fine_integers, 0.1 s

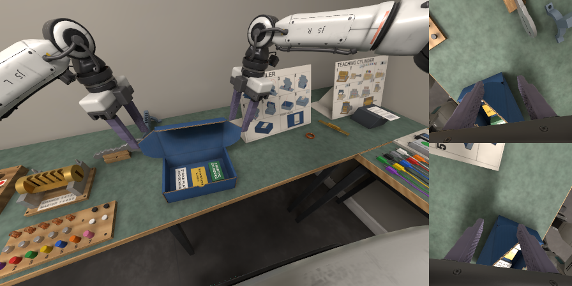R 528 -211 1033, 1 12 -99, -97 -24 -4, 64. L 538 124 1033, 0 -13 -99, 96 -29 4, 64. Base. Head -15 45. Camera 148 -21 1344, 68 -18 -71, -26 -97 0
52758,-21116,103265,-23954,18685,1065,6366,53840,12430,103320,24404,18036,-1177,6365,0,0,0,-2626,7864

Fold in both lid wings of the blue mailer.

51238,-19476,103263,-23841,18707,1201,6323,52166,10824,103418,24309,18042,-1323,6314,-6,-4,1,-2622,7863
